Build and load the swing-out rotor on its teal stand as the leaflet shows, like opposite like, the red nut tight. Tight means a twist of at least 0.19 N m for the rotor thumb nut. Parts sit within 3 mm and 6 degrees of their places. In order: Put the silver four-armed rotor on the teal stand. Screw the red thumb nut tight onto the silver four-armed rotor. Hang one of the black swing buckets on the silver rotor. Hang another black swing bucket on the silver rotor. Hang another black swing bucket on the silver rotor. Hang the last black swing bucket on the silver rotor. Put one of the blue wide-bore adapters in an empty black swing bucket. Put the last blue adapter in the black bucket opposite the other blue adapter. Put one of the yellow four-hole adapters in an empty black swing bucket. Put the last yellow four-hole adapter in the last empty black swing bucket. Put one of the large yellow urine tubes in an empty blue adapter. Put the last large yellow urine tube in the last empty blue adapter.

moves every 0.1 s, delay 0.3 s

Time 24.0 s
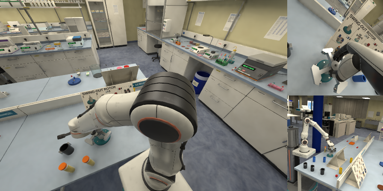C543 R423659332502600498469503595040t522535676i533597678m510597677r486561580l469559572e514531276

R501500500t501518496i500493498m498491497
Rt499500500i500499500m500499500
R501499500t500499500i500501500m500501500
R502497500500500500500t500499500i500502500m500502500
R502488500t500499500i500502500m500502500
R502477501t500498500i500502500m500502500
R506468509t500492500i501509500m499508500r500497504l501498504
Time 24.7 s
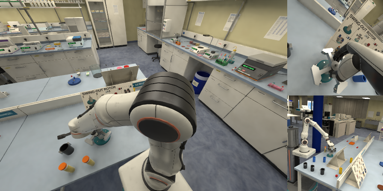C543 R423659332502600498469502595044t521533677i532598678m510598678r486561580l469559572e514531276

R510465518500499500500t500490500i501509500r500496505l500498504
R516467529500497500500t500494500r500498509l501497508
R521470537500496500500r500499506
R523473541500495500500l501500505
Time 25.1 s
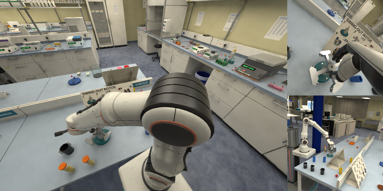C543 R424651333502600499469502595051t522530677i533602678m510603678r486560580l469559573e520531275

R524474543500494500500r500500503l501500502
R524476542501493500500r500500503l500500503
R524476542502493500500r500500503
R524476543502493500500r500500503l500500502
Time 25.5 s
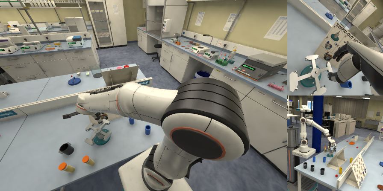C543 R432637348502600498463502593064t521524677i534609678m509608678r486557589l469556581e528531270

R524477543501492500500
R524477544501491500500
R524477543501491501500
R524477543501491501500
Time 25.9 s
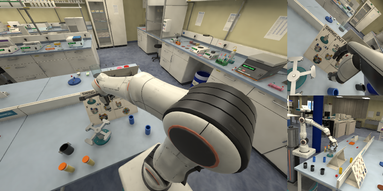C543 R442627367501600499453502588064t521524677i534609678m509608678r486557593l469556584e527531269

R525478544502491500500
R525481545502491500500
R525484545501491500500
R524489546501492500500
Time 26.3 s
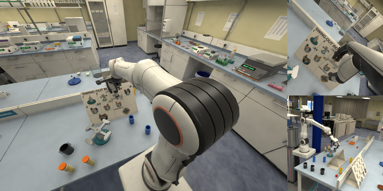C543 R452617385500600499441501581064t522524677i534609678m509608678r486557594l469556584e523531274

R524493547501492500500
R524498548501492501500
R524502548501492501500
R523507547500493500500
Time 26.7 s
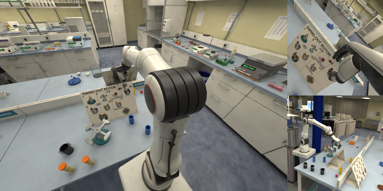C543 R462610405501600500431501572064t522524677i534609678m509608678r486557594l469556584e519532288

R522512547500494500500
R521517545501495501500
R520520544501495501500
R519523543
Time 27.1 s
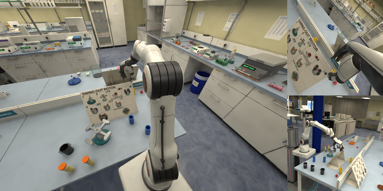C543 R473611427500600499422501563064t522524677i534609678m509608678r486557594l469556584e517538309

R518527542502498500500
R516529538
R515531535
R512531527
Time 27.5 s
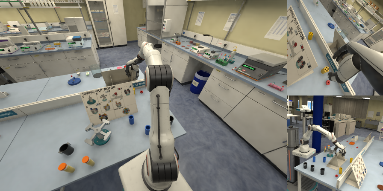C543 R482620446500600499418500557064t522524677i534609678m509608678r486557594l469556584e519552330

R508529519
R504522510
R501516504
R500507501
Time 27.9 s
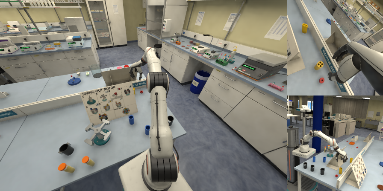C543 R488633461500600499417500555064t522524677i534609678m509608678r486557594l469556584e521568345

hold
hold
R499499498500500500500
hold
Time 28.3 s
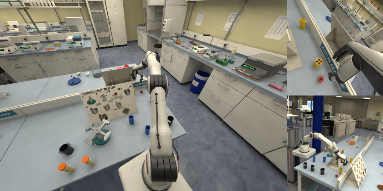C543 R489641465499600500417500556064t522524677i534609678m509608678r486557594l469556584e522572348

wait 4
R499499498
hold
hold
hold
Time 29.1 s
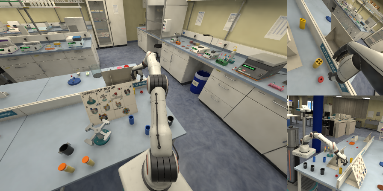C543 R489641465499600500417500556064t522524677i534609678m509608678r486557594l469556584e522572347

R508496499500499500500
R517495500500498500500
R525496501500496500500
R529499502500495500500
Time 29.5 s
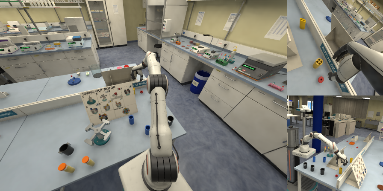C543 R489641465499600500417500556064t522524677i534609678m509608678r486557594l469556584e522572347

R527504502500495500500
R522509501500496500500
R513511499
R506509499500499500500
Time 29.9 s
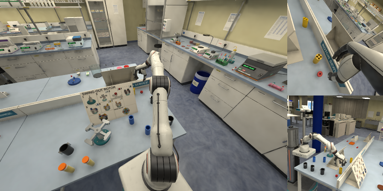C543 R499640466500600500414500551064t522524677i534609678m509608678r486557594l469556584e526576350

R501505498
hold
hold
hold
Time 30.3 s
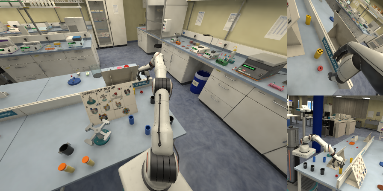C543 R505644466499600500412499548064t522524677i534609678m509608678r486557594l469556584e529580352

hold
R493500494t500503500i500498500m500497500
R487503489t500505500i500495500m500495500
R487514489500499500500t500505500m500495500
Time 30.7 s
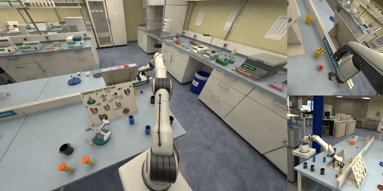C543 R505645466499600500412499547064t522524677i534609678m509608678r486557594l469556584e529580352

R492528492t500505500i500496500m500496500
R495538495500499500500t500508499i500497500m500496499r500500499l501500499
R496539496500499500500t500501500i500499500m500499500r499500500l501500500
R498534497t500505499i500497499m500497499r500500499
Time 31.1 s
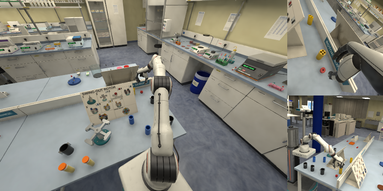C543 R501650463500600500412500547054t522528677i533604678m509603678r486557594l469556584e527575350

R499527498t500498500i500500501m500501500r500500501
R500519498i500500501
R500513498501499500500m500502501
R500506499
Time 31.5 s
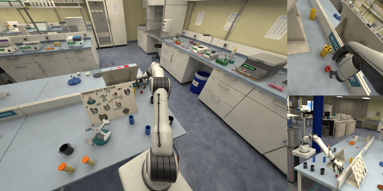C543 R500666462500600500411500546046t522534676i533601677m509600677r486557593l470556584e527578351

R500501499
hold
hold
hold
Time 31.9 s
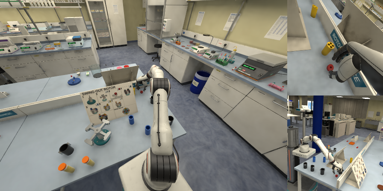C543 R500671462500600500411500545049t522532676i534602679m509602678r486557594l470556584e527580352

R500506499
R501513499500501500500
R501517499
R500515499
R500514499
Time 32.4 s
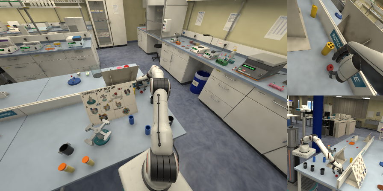C543 R500672462500600500411500545049t522531676i534602679m509602678r486557594l470556584e527580352

R500510499
R500504499
hold
hold
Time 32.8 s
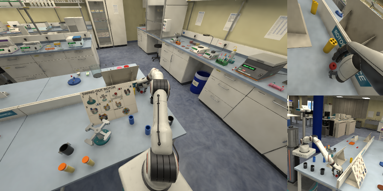C543 R500679462500600500411500546049t522531676i534602679m509602678r486557594l470556584e527583353

hold
Rt500505501i500493500m500494500
Rt500510501i500487500m500488500
Rt500511500i500492499m500488500
Rt500505500i500493500m500494500
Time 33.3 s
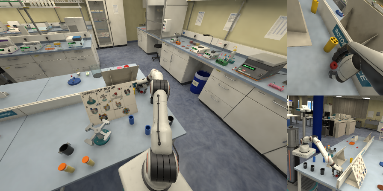C543 R500681462500600500411500546049t522532676i534602679m509602678r486557594l470556584e527584354

Ri500498500m500499500
Rt500509498i499494499m500496498r500500498l500500498
Rt501518495i499491497m500492496r500500496l500500496
Rt501516495i499492497r500500496l501500496
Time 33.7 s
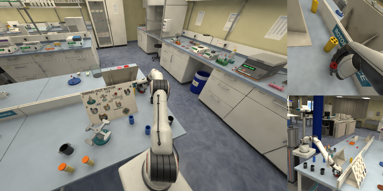C543 R500681462500600500411500546029t522540677i534590678m509591678r486557594l470556584e527584354

R500497499t502515496i499492498m499492498r500500496l501501496
R500493499t502513497m499493498r500500496l501501496
R500487499t502514497r500500496
R500481498t502513497r500501496l500501497
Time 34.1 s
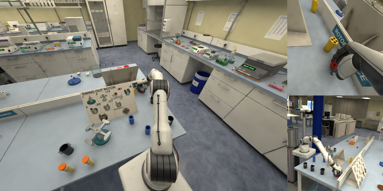C543 R500681462500600500411500546025t521543676i534588678m509590677r486557590l470556581e527584354

R500476499t502512497i499493498m500495498r500501496l500501497
R500472499t501510497i499494498r499501496l500501497
R500472499t501509498m500496499r499501496l500501497
R500475499i499495499
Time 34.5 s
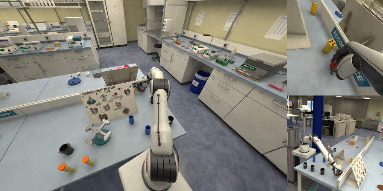C543 R500675462499600500411499546025t521543676i534588678m508589678r486558585l470557576e527581353

R500483498r500502498l500501498
hold
hold
Rt501508498r499502499
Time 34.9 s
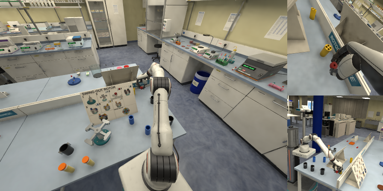C543 R500664462500600500411499546026t521542676i534588678m509589678r486558581l469559573e527578351

Rt501507498m500497498
R500495494i499496499m500497499
R502488486t501507499l500500501
R504482475500499500500t502509498i499495498m500496499
